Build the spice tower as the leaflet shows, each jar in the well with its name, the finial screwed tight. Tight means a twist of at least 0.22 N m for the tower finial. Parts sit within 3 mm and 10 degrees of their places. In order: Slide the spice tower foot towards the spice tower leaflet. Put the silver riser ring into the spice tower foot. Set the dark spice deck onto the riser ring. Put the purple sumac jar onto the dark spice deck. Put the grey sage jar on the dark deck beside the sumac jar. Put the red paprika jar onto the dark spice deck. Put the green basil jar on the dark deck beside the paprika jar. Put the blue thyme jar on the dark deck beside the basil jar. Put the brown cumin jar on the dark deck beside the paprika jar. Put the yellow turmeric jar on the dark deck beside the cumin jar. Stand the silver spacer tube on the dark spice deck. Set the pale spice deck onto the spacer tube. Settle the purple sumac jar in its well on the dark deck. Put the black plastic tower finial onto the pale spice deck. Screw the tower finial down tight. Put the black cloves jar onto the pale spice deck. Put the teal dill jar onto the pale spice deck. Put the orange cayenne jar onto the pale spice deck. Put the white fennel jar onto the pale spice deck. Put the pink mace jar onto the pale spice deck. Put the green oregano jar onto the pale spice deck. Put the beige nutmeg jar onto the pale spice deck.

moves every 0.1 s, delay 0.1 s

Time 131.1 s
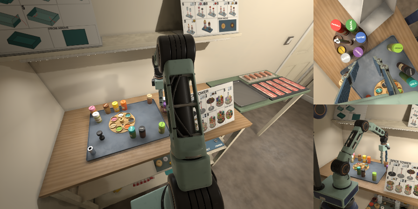C543 R504637412505600500496500400054e511530333 E480543

R448503504501504511500
R447503504501503512500
R448502504502504512500e498506505
R447503504502504512500
R447503504502504512500
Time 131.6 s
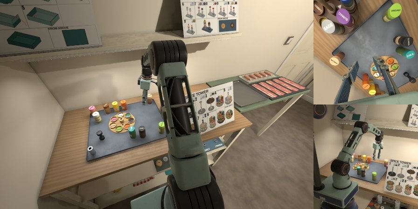C543 R475639414485599501489500401054e507534335 E480543

R448502504502504512500
R447502504502504513500
R447503504503504512500
R448503505503503511500
R448503504502503511500
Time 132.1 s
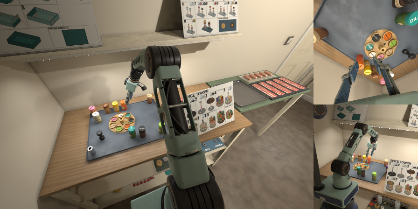C543 R445640416464593507481500402054e502539338 E480543

R448502504502503510500
R448502504503503509500
R448503504503503509500
R452505504503503508500
R460507504502502505500
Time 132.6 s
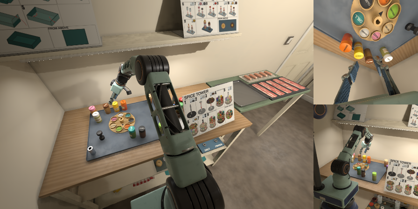C543 R417641418448585512476500403054e494547341 E480543

R469509502
R481510501
R492510501
R499507501
R500503500500500501500
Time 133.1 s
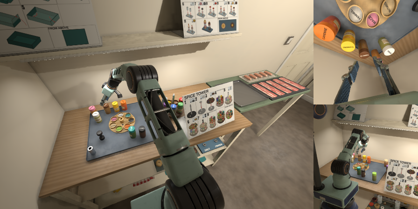C543 R402646419445582514474500403054e486555342 E480543

R500501500
hold
hold
hold
R499509500
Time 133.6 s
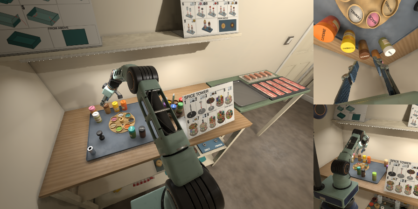C543 R402647419445582514474500403054e487555343 E480543

R499518501
R499522501
R500520500
R500515499
R500510500
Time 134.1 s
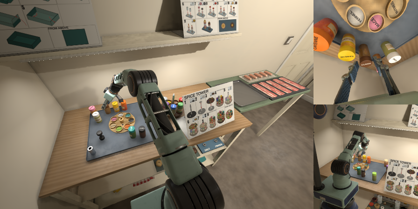C543 R402656420445582514475500403054e486560345 E480543

hold
hold
hold
hold
R500500500500500500479
hold
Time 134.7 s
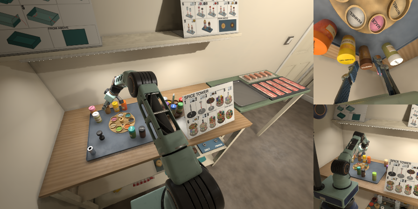C543 R402658420445582515474500403054e486562345 E480543

hold
hold
hold
hold
R500498500
R500489500
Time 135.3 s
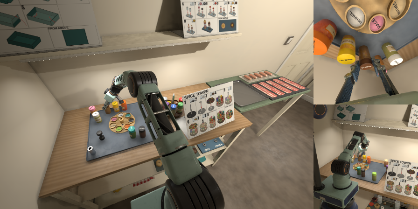C543 R402658420445582515474500403042e486562345 E480543

R501477499e505485495
R505462497500501500500e509474492
R510452495
R518450493500502500500
R526454489500502500500
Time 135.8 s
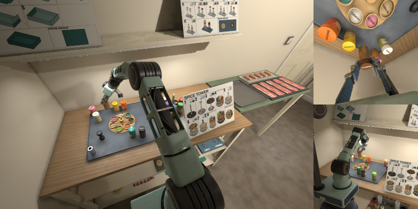C543 R405640418445582516473500404042e489551342 E480543

R535463485499502500500
R543471483499502500500
R548481483499502500500
R551487484499502499500
R553490486499503499500
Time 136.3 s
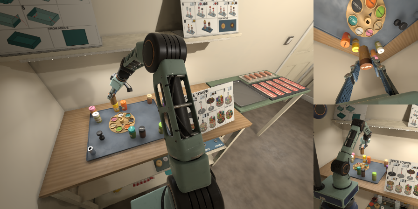C543 R427624410445581519468501405042e504529330 E480543

R553490488499503500500
R554490491499503500500
R555491494499503500500
R555491497499503500500
R554490500499503499500
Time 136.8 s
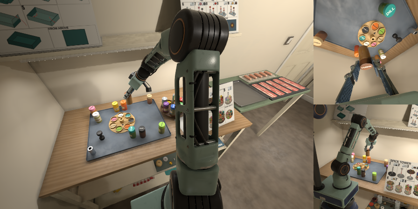C543 R456618404446581522462500407042e519518319 E480543

R554490504500503499500e521495489
R554490507500503500500e521497493
R554490510499503500500
R553489514500503500500
R552490517500503500500
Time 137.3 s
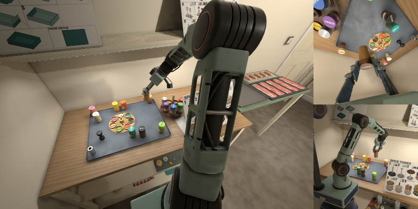C543 R486612408448582525457500410042e530515313 E480543

R551490519500504500500
R550491522500504500500
R548491525500503500500
R547491528500503500500
R546492530500504500500
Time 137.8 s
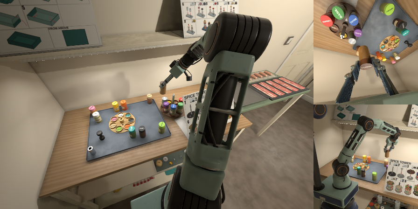C543 R514607420450582527451499413042e538519317 E480543

R544498531501504500500
R540507531501503500500
R534520528501503500500e519530523
R527533523501503500500e517529520
R519542517501503499500e512525517
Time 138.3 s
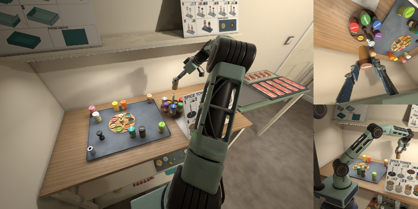C543 R535611435451582530447499415042e547533330 E480543

R513548512501503499500
R507550507501503500500
R503548503
R501541501500501500500
R500532501
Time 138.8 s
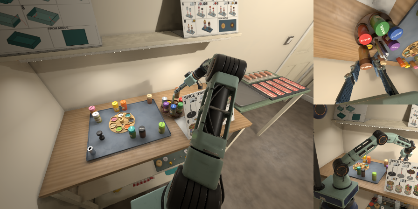C543 R541637440452582533443500418042e553546339 E480543

R500521500
R499511499
R499505499
R500502500
hold
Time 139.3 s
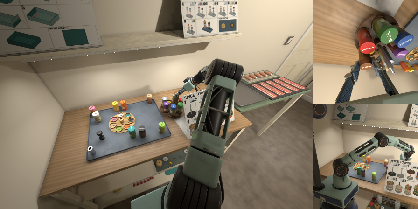C543 R541646441453582533443500418042e554551341 E480543

hold
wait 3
R501502499501500501500
R502504498
R502506498501500501500
R501506499
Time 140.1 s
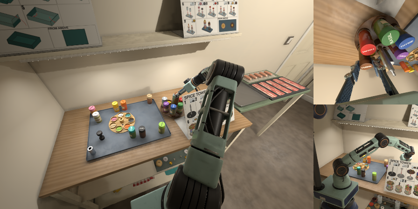C543 R541647440452581534443500418042e555551341 E480543

R500507500
R500507500
R500506499
hold
hold
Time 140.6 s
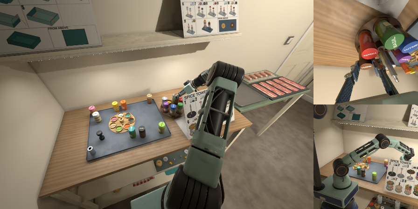C543 R541650440451580534443500418042e556553341 E480543

R500500500500500500514
R500500500500500500512
hold
hold
R500498500
R500490500
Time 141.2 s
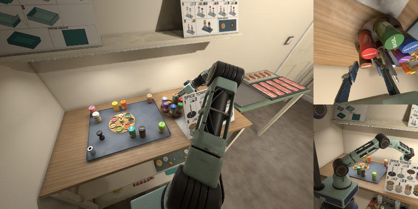C543 R541650440452580534443501418054e556553341 E480543

R500479500
R500466500
R499458500
R493458499
R485464498
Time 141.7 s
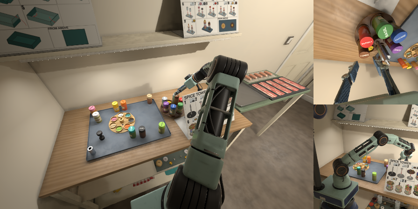C543 R541637440452580534443501418054e554546338 E480543

R471475496501499499500
R459484495503497496500
R452492494505493491500
R450498493508489487500
R449502493509487485500e471481490
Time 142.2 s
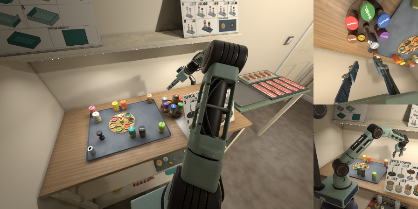C543 R524624438456582536447508415054e543533333 E480543

R449504493510486483500
R450504494510485481500
R450504494509484480500
R450504494509483479500
R450505493508482477500
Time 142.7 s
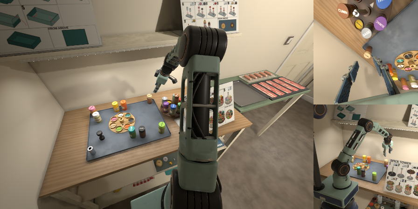C543 R496626434473587542480537409054e524525328 E480543

R449504493507481476500
R449504493506481476500
R450505494505482476500
R449504494505482475500
R449505494504482475500
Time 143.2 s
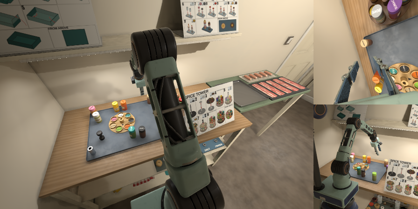C543 R468629431497588547531546417054e494527324 E480543

R450506493502483476500e455524495
R451508494501484477500
R450509494500485478500
R450511493500486479500
R451513493499487481500
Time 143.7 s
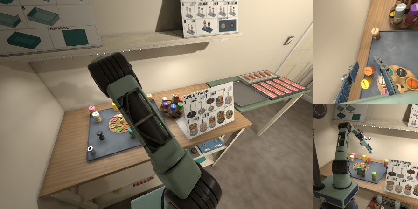C543 R440632427519583553572524435054e469541321 E480543

R455516494499489483500
R461519496499492487500
R472522497499495492500
R484522499
R493516500
